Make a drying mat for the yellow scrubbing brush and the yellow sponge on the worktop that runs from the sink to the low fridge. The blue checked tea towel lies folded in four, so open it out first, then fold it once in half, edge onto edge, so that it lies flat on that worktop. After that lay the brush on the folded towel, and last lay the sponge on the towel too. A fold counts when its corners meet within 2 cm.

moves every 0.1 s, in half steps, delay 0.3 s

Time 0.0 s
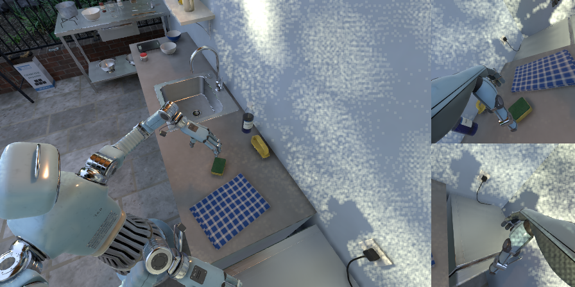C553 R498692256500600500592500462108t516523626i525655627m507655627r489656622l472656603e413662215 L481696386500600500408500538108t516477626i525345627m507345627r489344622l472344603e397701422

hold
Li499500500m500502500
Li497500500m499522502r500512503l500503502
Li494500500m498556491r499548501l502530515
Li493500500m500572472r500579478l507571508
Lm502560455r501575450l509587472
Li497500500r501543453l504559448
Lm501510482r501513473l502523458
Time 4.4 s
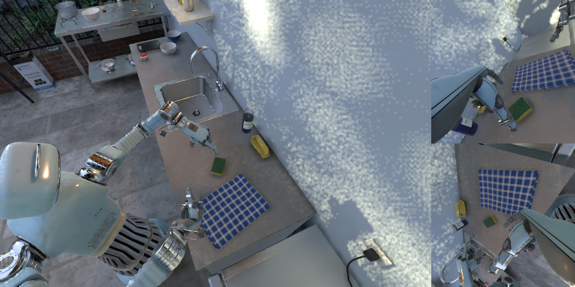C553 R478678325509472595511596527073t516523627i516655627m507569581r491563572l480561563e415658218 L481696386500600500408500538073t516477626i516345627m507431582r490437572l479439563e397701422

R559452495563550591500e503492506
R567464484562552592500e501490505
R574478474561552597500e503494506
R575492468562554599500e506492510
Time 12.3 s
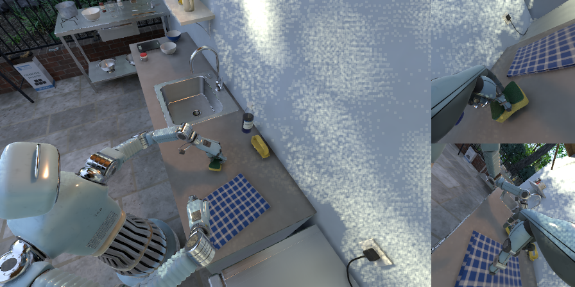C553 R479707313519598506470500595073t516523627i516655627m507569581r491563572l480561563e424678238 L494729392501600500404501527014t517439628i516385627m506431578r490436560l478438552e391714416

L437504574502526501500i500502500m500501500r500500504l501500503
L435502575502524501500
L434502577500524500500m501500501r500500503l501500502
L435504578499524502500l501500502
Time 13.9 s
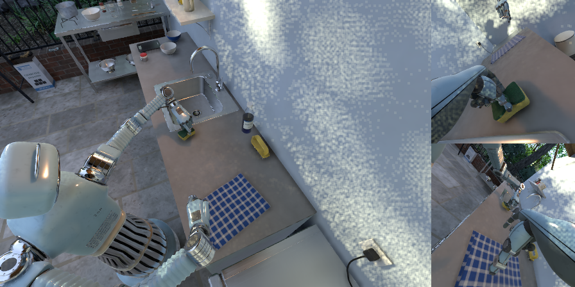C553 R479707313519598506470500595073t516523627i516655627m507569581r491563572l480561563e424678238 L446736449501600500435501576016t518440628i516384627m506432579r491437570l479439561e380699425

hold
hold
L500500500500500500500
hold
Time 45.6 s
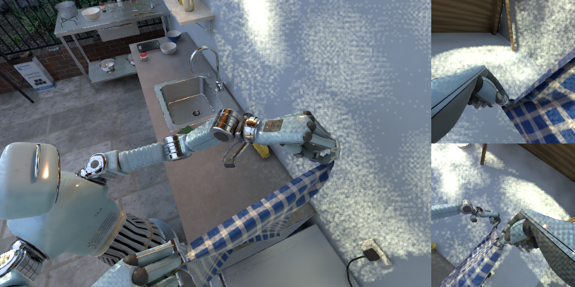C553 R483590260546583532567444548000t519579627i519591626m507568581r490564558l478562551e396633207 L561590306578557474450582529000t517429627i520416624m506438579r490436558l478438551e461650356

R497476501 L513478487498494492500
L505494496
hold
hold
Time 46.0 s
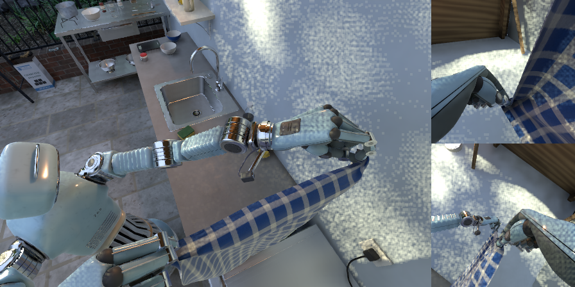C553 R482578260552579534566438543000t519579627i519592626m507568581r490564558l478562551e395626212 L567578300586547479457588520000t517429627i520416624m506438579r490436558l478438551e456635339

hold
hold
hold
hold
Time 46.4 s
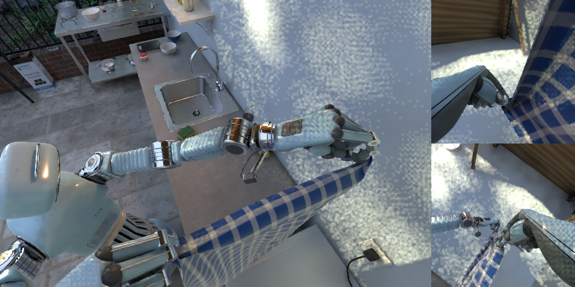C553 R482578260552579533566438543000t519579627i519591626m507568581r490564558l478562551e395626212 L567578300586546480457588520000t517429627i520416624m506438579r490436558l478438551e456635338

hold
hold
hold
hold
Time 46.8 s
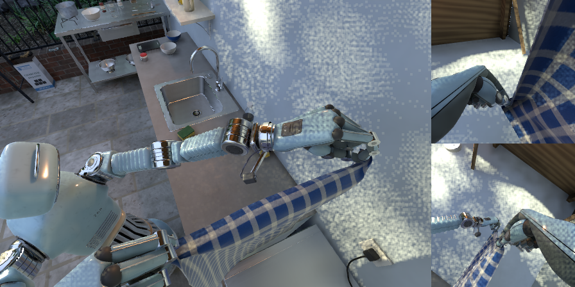C553 R482578260552579533566438543000t519579627i519591626m507568581r490564558l478562551e395626211 L567578300586546480457588520000t517429627i520416624m506438579r490436558l478438551e456635338

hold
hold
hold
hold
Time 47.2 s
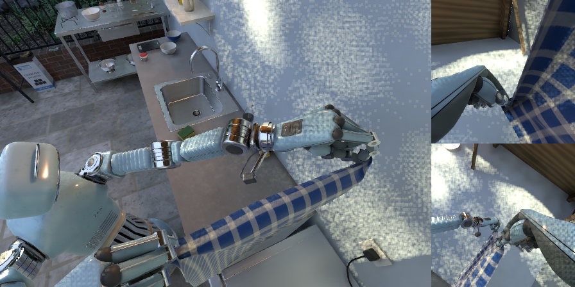C553 R482578260552579533566438543000t519579627i519592626m507568581r490564558l478562551e395626211 L567578300586546480457588520000t517429627i520416624m506438579r490436558l478438551e456635338

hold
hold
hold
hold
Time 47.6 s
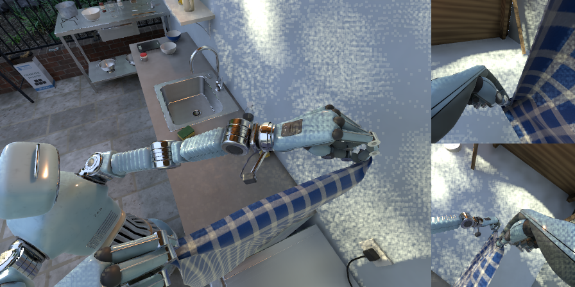C553 R482578260552579533566438543000t519579627i519592626m507568581r490564558l478562551e395626211 L567578300586546480457588520000t517429627i520416624m506438579r490436558l478438551e456635338

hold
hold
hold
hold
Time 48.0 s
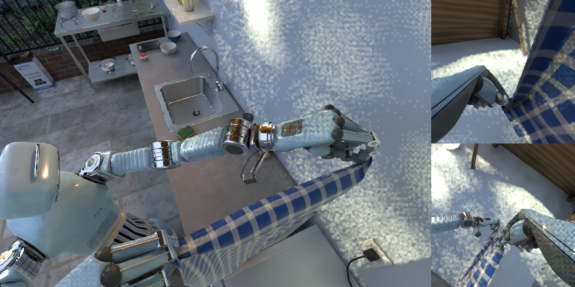C553 R482578260552579533566438543000t519579627i519592626m507568581r490564558l478562551e395626211 L567578300586546480457588520000t517429627i520416624m506438579r490436558l478438551e456635338

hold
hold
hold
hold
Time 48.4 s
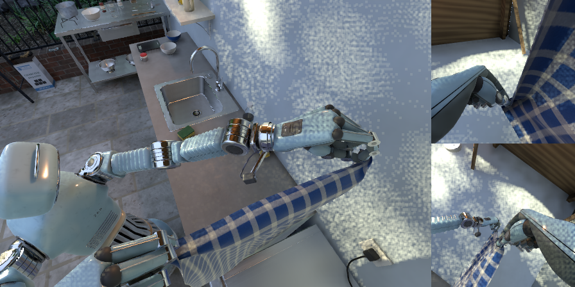C553 R482578260552579533566438543000t519579627i519592626m507568581r490564558l478562551e395626211 L567578300586546480457588520000t517429627i520416624m506438579r490436558l478438551e456635338

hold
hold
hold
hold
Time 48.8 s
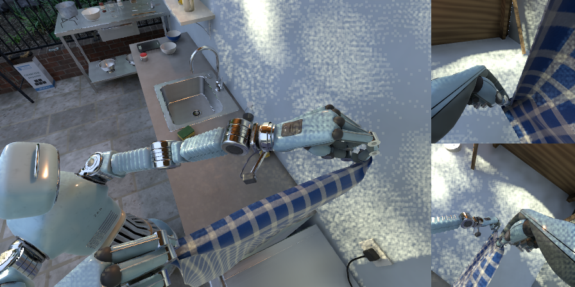C553 R482578260552579533566438543000t519579627i519592626m507568581r490564558l478562551e395626211 L567578300586546480457588520000t517429627i520416624m506438579r490436558l478438551e456635338

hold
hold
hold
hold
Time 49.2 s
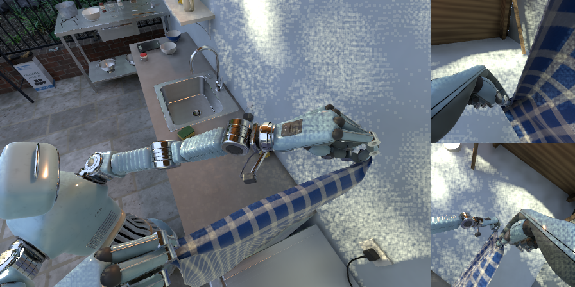C553 R482578260552579533566438543000t519579627i519592626m507568581r490564558l478562551e395626211 L567578300586546480457588520000t517429627i520416624m506438579r490436558l478438551e456635338

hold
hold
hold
R498518499499496502500 L501518498501498503500
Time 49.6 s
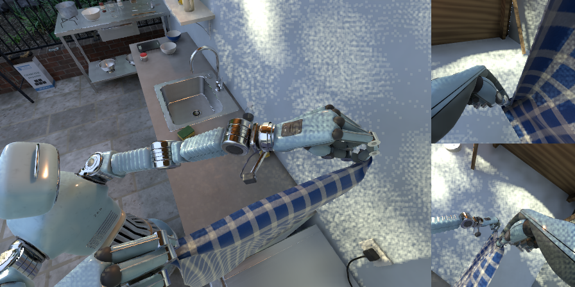C553 R482578260552579533566438543000t519579627i519592626m507568581r490564558l478562551e395626211 L567578300586546480457588520000t517429627i520416624m506438579r490436558l478438551e456635338

R500542500496494502500 L502540497503498506500
R501568503497490505500 L505564499506500510500
R497584510496488507500 L502578504505502512500
R490586524494486506500e495546469 L496580523505502515500
R482576543494484506500 L487574541507502516500
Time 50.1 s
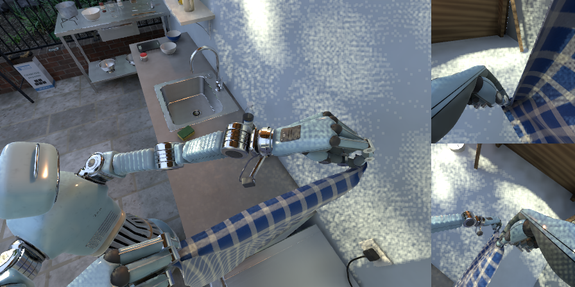C553 R482587260549580534565440547000t519579627i519591626m507568581r490564558l478562551e395632208 L568586299584551481453586522000t517429627i520416624m506438579r490436558l478438551e459643341

R475566557492480509500 L480562558508504521500
R473558565489478510500 L476556567508504526500
R472558572490478508500 L473556573508506526500
R470558575491478507500 L471558576509506524500
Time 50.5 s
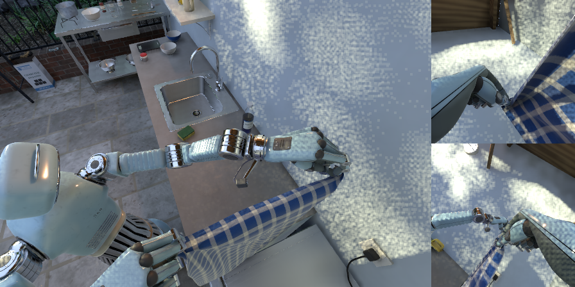C553 R480602267542583535563445555000t518579627i519591626m507568581r490564558l478562551e395639203 L566601305578560482445580525000t517429627i520416624m506438579r490436558l478438551e462654350

R470560575491478507500 L469558579509506524500
R469560577490480508500 L469558579509506524500
R467560576492480509500 L472558579507504523500
R467558576493480508500e521514515 L472558579507504523500
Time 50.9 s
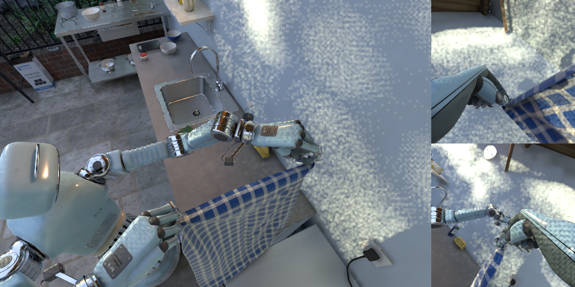C553 R472617285531589535554454570000t518579626i519591626m507568581r490564558l478562551e399645204 L559616323564575484432565533000t517429627i520416624m506438579r490436558l478438551e460661370

R470558575491480507500e522512518 L470558578507506523500
R470560575491480507500e524512521 L470558578507506523500
R470564575494482506500 L471562576508504521500
R470566570495482504500 L472566574510502518500e464510557
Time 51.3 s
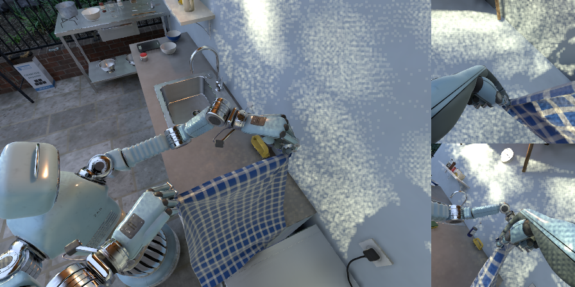C553 R465631301521592533546461580000t518579626i519591626m506568581r490564558l478562551e404648208 L552629340551585486424552538000t517429627i520416625m506438579r490436558l478438551e454664383

R469566568499484502500 L472566572512502514500
R469568568500486500500 L472568572512502512500
R472570567501486498500 L472568567510500511500
R472570567503486499500 L474570568510500511500
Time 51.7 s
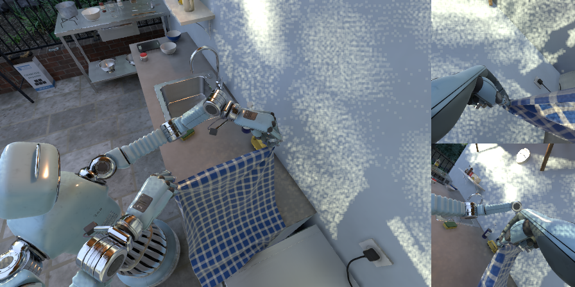C553 R459645317514594532536465586000t518579626i519593627m506568581r490564558l478562551e410653212 L546644356539592491419539543000t517428627i520415625m506438579r490436558l478438551e447667396

R470570566502486501500 L474570568512500512500
R470570566502488501500 L472570567512500512500
R472570567503488499500 L472570567510500511500
R473570565501486498500e522532537 L472572567510500511500
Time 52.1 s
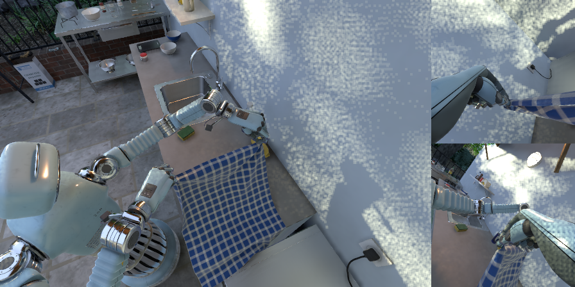C553 R453659330511593534528465589000t517580626i519592627m506568581r490564558l478562551e414659216 L541657369534594497416531545000t517428627i520415625m506438579r490436558l478438551e440671403

R473570565501486498500 L474572568512500512500
R472570567502488501500 L474570568512500512500
R470570566502488501500 L472570567512500512500
R470570566501488498500 L472570567513500510500
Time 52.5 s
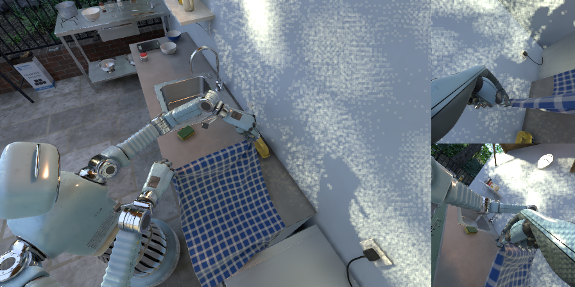C553 R447675345508593535519464591000t517579626i519592627m506568581r490564558l478562551e419667224 L535673384526596505414521547000t517428627i520415625m506438579r490436558l478438551e431676411

R472568567503490499500 L472572567511502509500
R473570565504496500500 L474572568508502507500
R472570567506500501500 L473570570507502504500
R471568569506502501500 L471568569508502502500
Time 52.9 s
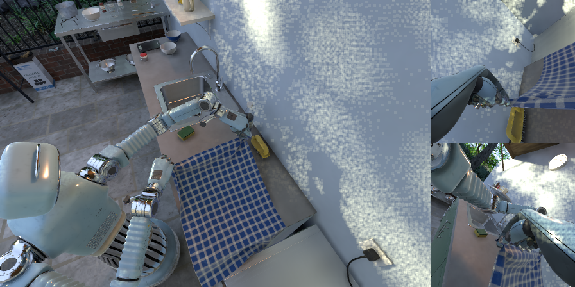C553 R441690360504593537510463592000t517579626i519592627m506568581r490564558l478562551e423676235 L529689399520597513413511549000t517428627i520415625m506438579r490436558l478438551e424682415

R469568568506504501500m501499496 L471570569506502501500
R469568568506504501500 L472570567506502501500
R471568569506504501500e477570563 L472570567508500502500
R471568569505506503500e479550562 L472568567509500501500
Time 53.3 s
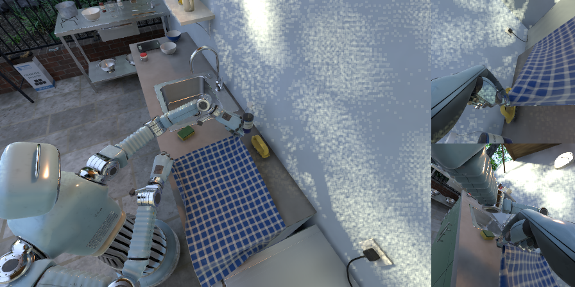C553 R434705375503591541510459591000t517579626i519592627m506568581r490564558l478562551e424688247 L523704414517597517414507551000t517428627i520415625m506438579r490436558l478438551e418689418

R471570569506506501500e480540560 L471568569507502500500
R472570567506504501500e478540561 L472570567506502501500
R474566564506504501500e473538561 L474566564506502501500
R474562559e465542559 L474562559506502501500
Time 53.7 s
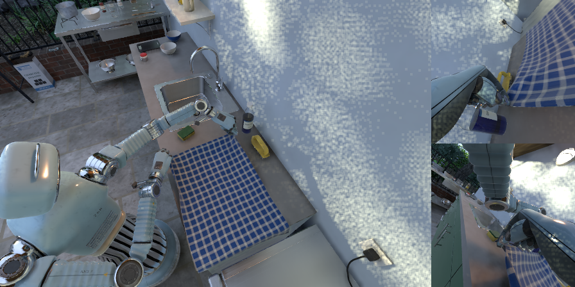C553 R428720391503589545513455589000t517580626i519591627m506568582r490564558l478562551e420702261 L516720429517596521415504552000t517428627i520415625m506438579r490436558l478438551e412695418

R479550548504504500500e464540549 L480548546506502501500
R487536534e471532534 L485534533
R495520516502502501500e483518518 L493516517
Re492508505
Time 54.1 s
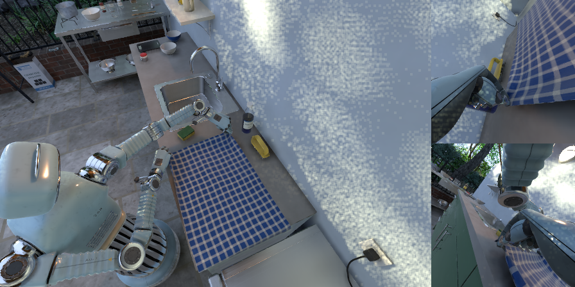C553 R421735406503588548516452586000t517580626i519591627m506567582r490564558l478562551e413712276 L510735444517595525416501554000t517428627i519415625m506438579r490436558l478438551e411699417

hold
L501498498502500501500
hold
hold
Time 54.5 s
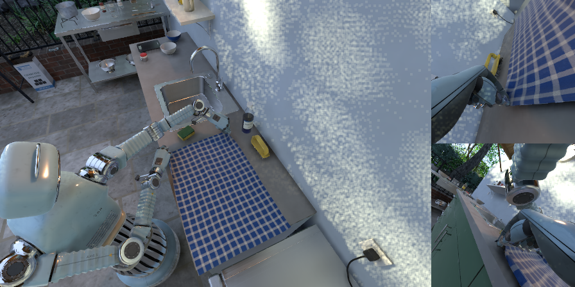C553 R420738408503587549516451586000t517580626i519591627m506567582r490564558l478562551e411714279 L509737447517595525416501554000t517428627i519415625m506438579r490436558l478438551e412699417

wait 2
Rt501522490m501499497 L498498499t501478490m501501497
Rt501519492i503481492r500500501l500500501 Lt501480492i503515493m501500497r500500501l501500501
Rt500506498i500497498m501500498r500499505l501500503 Lt499492499i500498499m501498500r500499504l502502504
Rt500494500i498514501m501501499r500499511l502499509 Lt499503501i497480502m501496502r500501511l502503508
Rt499490500i497520501m501501500r500499507l502499509 Lt499506501i497475502m501497501r500501507l502501510
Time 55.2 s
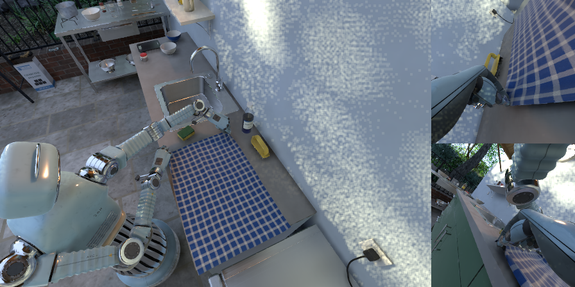C553 R421738408503587549517451586000t517580626i519591627m506568582r490564558l478562551e411715279 L510737447517595526416500554000t517428627i520415625m506438579r490436558l478438551e412699417

Rt498487499i497519500r500500504 Lt499507499i497477501m501498500r500500504
Rt497489500i498510499r500500503l501499503 Lt499504500i499490500m501497500r500500503
Rt499495501i500502500l501500502 Lt499505500i500498500l501499502
Rt500498501r500500503l501500502 Lt499500500m500498502r500500503
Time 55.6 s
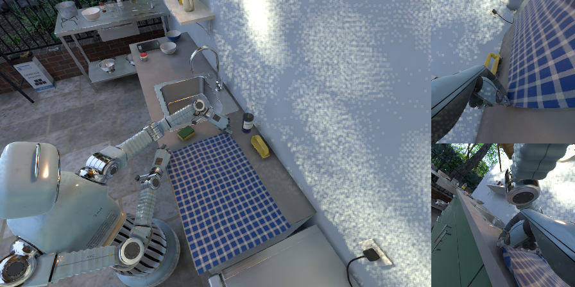C553 R421738408503587549517451586000t518575626i517607628m507568582r490563567l479561560e411715279 L510737447517595526416500554000t517430628i517394628m506435581r490437567l479440560e412699417

Rt500497501i501498500r500500502e507492500 Lt500499499i500501500r500500502
Rt500501499i500499500e514478499 Lt500494497r500500502
Rt500506497e519470500 Lt500497498r500501502
Rt499505498e518470501 Lt499498499
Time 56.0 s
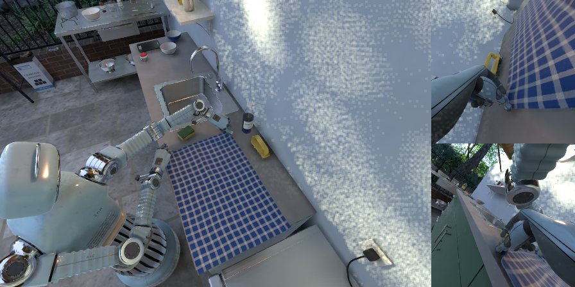C553 R421738408503587549517451586012t517563629i516612627m507570582r491563571l480560563e411714279 L510737447517595526416500554010t517436628i516388627m506430582r491436570l479439563e412699417

Rt499503499e517470503
Re517470503
Rm500499500e516470505
Re513470505
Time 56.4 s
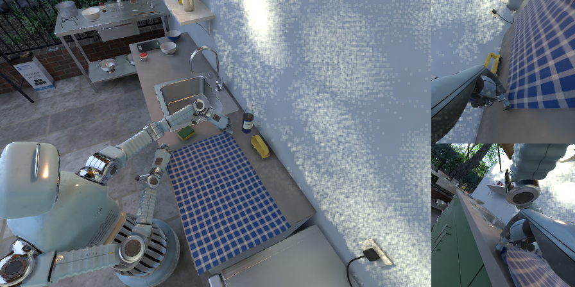C553 R421738408503587549516451586008t517566627i516611627m507570582r491563571l480560563e415708279 L510737447517595526416500554007t517434627i516388627m507431582r491437572l480439563e412699417

R495498497 L502498501
R491500495 L504498505
R490500494 L508498507
R490498494 L508498507t500500499
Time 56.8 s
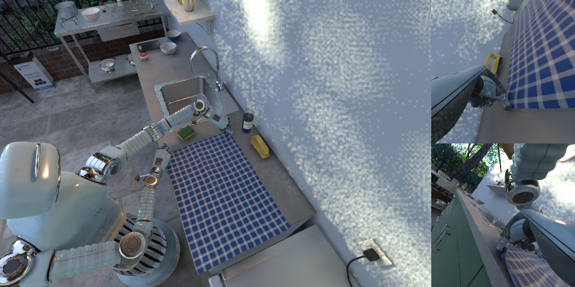C553 R420738408503587549516451586008t517566627i516611627m507570582r491563571l480560563e418702280 L510737447517595526416500554007t517434627i516388627m507431582r491437572l480439563e412699417

R489498496 L508498507m499500500
R487498495 L507498509
R493484491497500501500 L505482503
R502466485493500500500 L503460495
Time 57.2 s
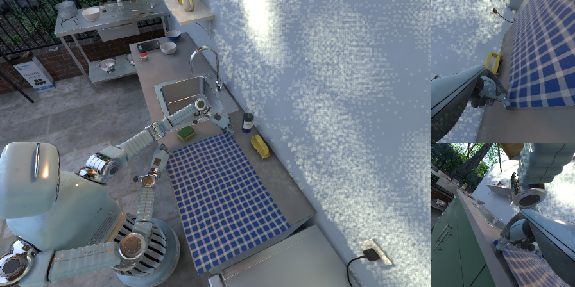C553 R418738407503587549517451586008t517566627i516611627m507570582r491563571l480560563e418703279 L511737448517595526416500554008t517434626i516388627m507431582r491437572l480439563e415697416

R510448471489500498500e539406486 L504442481
R521440457488500497500e540388475 L509436466500502500500t499501500m501501500
R527452446486494496500 L516448449500510500500
R530472441485484498500m500499500 L521470441500518500500
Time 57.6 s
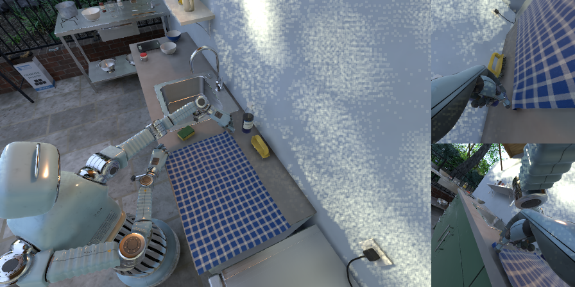C553 R418733405503589546517454587008t517566627i516611627m507570582r491563571l480560563e420698278 L513732448517595526416500554006t517432626i516388627m506431582r491437572l480439563e417694416

R535486437482480499500m499499500 L526490429500522500500
R539494430482478499500 L531498421500524500500
R541498422483476497500t500501500 L533502413498524499500
R546500418483476497500 L534502407498524499500
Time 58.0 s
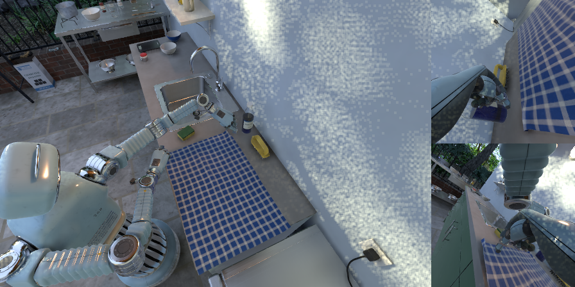C553 R425724391502594534508466594008t517566627i516611627m507570582r491563571l480560563e428670269 L517723435519595525422499563006t517433626i516388627m506431582r491437572l480439563e419692416

R544502417482478499500 L534502407498524499500
R544502417480478498500e494452478 L534502407498524499500
R541504422480476498500e493462491 L531502412500524500500
R537506429480474498500e495472501 L530502422500526500500
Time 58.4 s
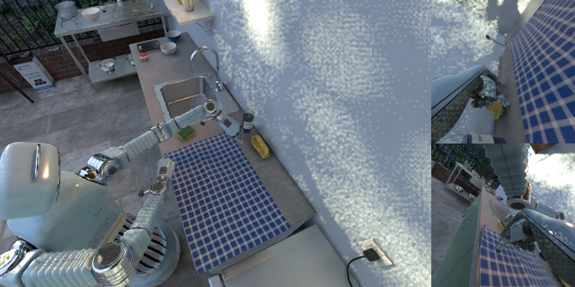C553 R434724373499597523491477597008t517566627i516611627m506570582r491563571l480560563e427655262 L525723415523595520435500576006t517433626i516388627m506431582r491437572l480439563e427694410

R536508431481476496500t499500500m501499500 L528508426498522499500
R538518427483480497500 L530516422498516499500t500501500
R538528427488482497500 L530528422500512500500
R536538428490482497500 L528536428500510500500
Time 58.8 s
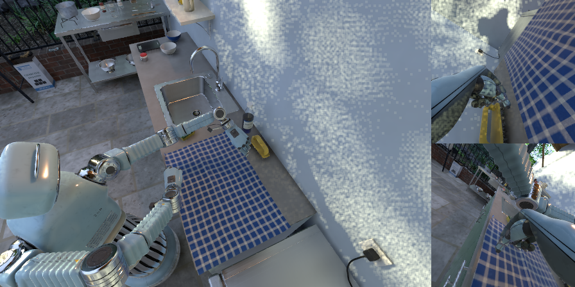C553 R443725357499600509473491596008t517566627i516611627m506569582r491563571l480560563e426648260 L532725397527595516450500586006t517433626i516388627m506431582r491437572l480439563e436693402

R529536443492486498500 L523536446500508500500
R519530460494488499500 L515528463498506499500
R508518479496492500500 L508516479498504499500
R502508492t500500499m499500500
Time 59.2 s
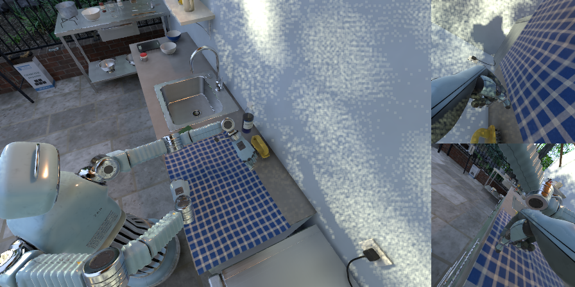C553 R450732342500600502461498592008t517566627i516611627m507569582r491563571l480560563e427653258 L539732382527595514457499590007t518433626i516388627m507431582r491437572l480439563e443696394

R501502498498500499500 Lm500499500
R498500499
hold
hold
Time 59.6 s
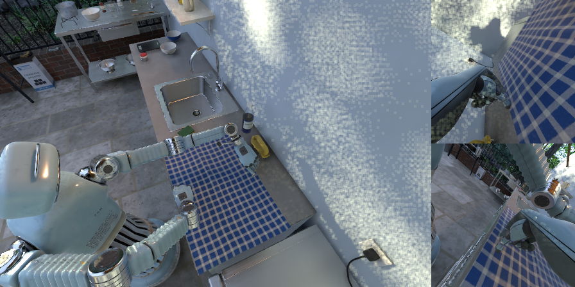C553 R452734339500600500458500591007t517567626i516611627m506569582r491563571l480560563e427655258 L540734379528595513459500591007t518433626i516388627m506431582r491437572l480439563e445696392

R501508503t499499500 L499508497
R501522505 L503522495
R502530504m501499500 L503530495
R502528501 L501526498
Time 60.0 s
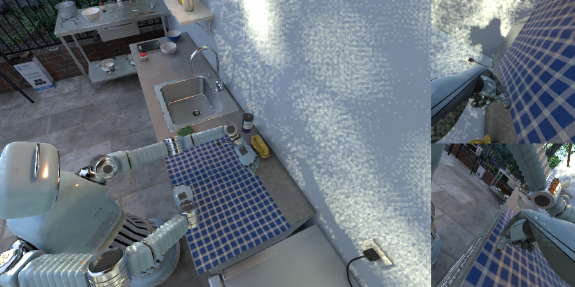C553 R452734339500600500458500591006t518568626i516611627m506569582r491563571l480560563e427654258 L540734379528595513459500591007t518433626i516388627m506430582r491437572l480439563e444696392

R500518500t499500500 L498518499
R498510499 L498510499
R498506499 L500506500m500501500
hold
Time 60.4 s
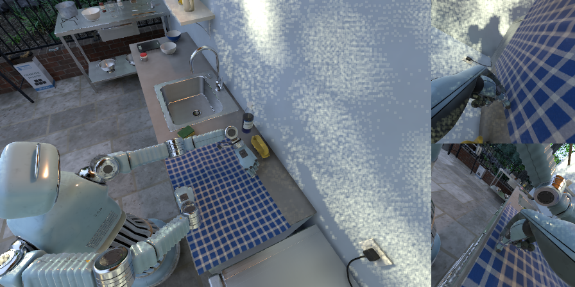C553 R452740340500600500458500591007t517567626i516611627m507569582r491563571l480560563e428659260 L540740379528595513459500591007t518433626i516388627m506430582r491437572l480439563e445698390

L498502499
Lt499500500
hold
hold
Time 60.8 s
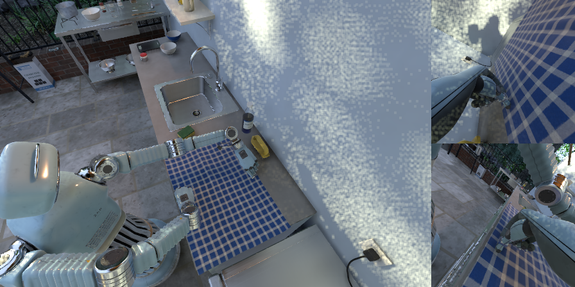C553 R452741340500600500458500591007t517567626i516611627m507569582r491563571l480560563e428660260 L540741379528595513459500591007t518433626i516389627m506431582r491437572l480439563e445698390

Rt499503502i500495500 Lt499497502i500505500
Rt499505500 Lt499495500
Rt499506499i500495500 Lt499494499
R500502500i501495500 Li500505500
R500502500
Ri500495500
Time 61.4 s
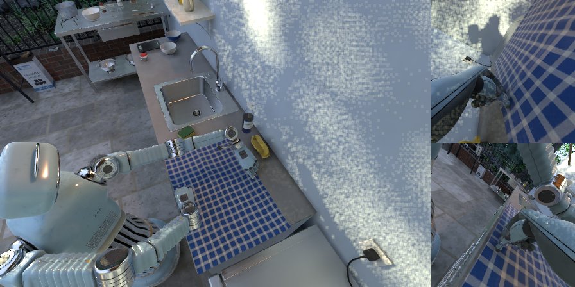C553 R452741340500600500458500591001t517570627i516608627m507568582r491563571l480560563e428660260 L540741379528595513459500591001t517430627i516392627m506432582r491437572l480439563e445698390

Ri500496500 Li501505500
Ri500496500
Rt499499501i501495500 Lt499501501
Rt499496501 L500502500t499503501i500504500
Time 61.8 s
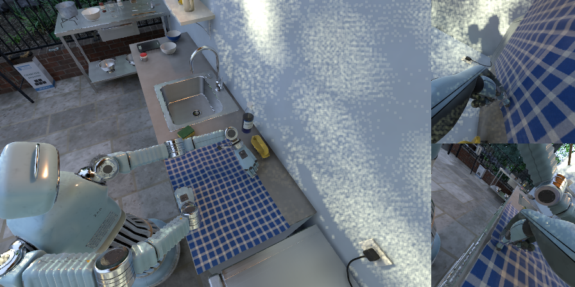C553 R452741340500600500458500591000t517572626i516605627m507569582r491563571l480560563e428660260 L540741379528595512459500591000t517428626i516393627m506431582r491437572l480439563e445698390

Ri501495500 Li500504500
Ri500495500 Li500505500
Ri500495500
Ri500495500 Li500505500
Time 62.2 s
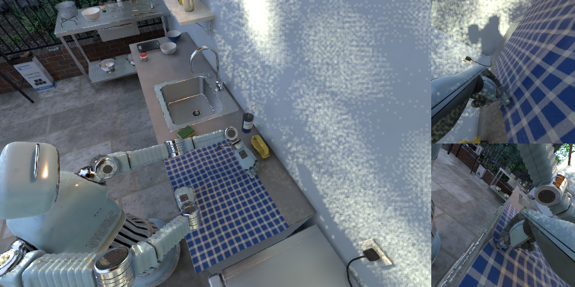C553 R452741340500600500458500591000t518572627i518601627m507567582r491563571l480560563e428660260 L540741379528595512459500591000t518428627i517396627m506433582r491437572l480439563e445698390

Ri500495500
Ri500495500 Li500505500
Ri500495500
Ri501495500 Lt500492499i501506498m500499500r500500499l500500499
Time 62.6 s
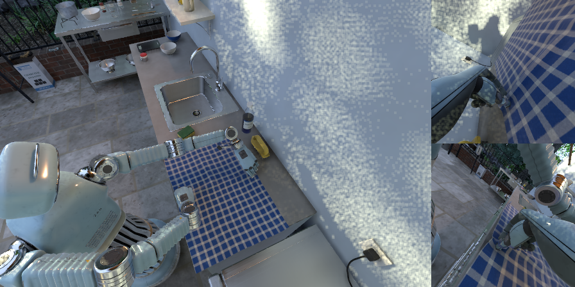C553 R452741340500600500458500591000t518571628i518597628m507568582r491563571l480560563e428660260 L540741379528595513458500591000t517430627i517398627m507432581r491437572l480439563e445698390

Ri501495500 Lt501482494i503516495m500500497r500500496l501500496
Rt498504499i500498499 Lt502475490i505524491m501501496
Rt499516495i502488495m500501497r500500498l500500497 L501502498t501476490i504522491m501501496r500500496l501500496
Rt500524492i504480491m500499496r500500496l501500496 Li504520492m500501496r499500496l501500497
Rt501525490i505477489m500499496 Lm500501496r499500496l501500497
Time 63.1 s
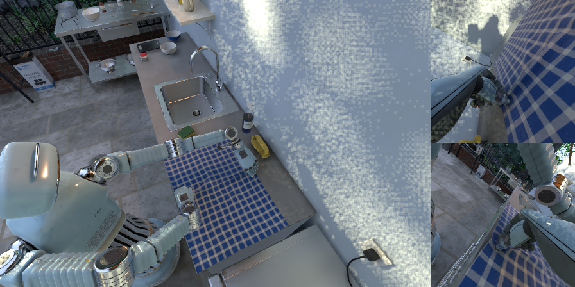C553 R452741340500600500458500591000t518571628i518593628m507568582r491563571l480560563e428660260 L540741379528595513458500591000t517423626i518407625m507430580r491437569l479439561e445698390

Rm501499496r500500496l501500496 Lt501479491i504521492m500501496r499500496l500500497
Rm501499496r499500496 Lm500501496r500500496l500500497
Rm500499496l501500497 Lm500501496r500500496l500500497
Ri505477490r499500496l501500497 Lm500501496r500500496l500499497
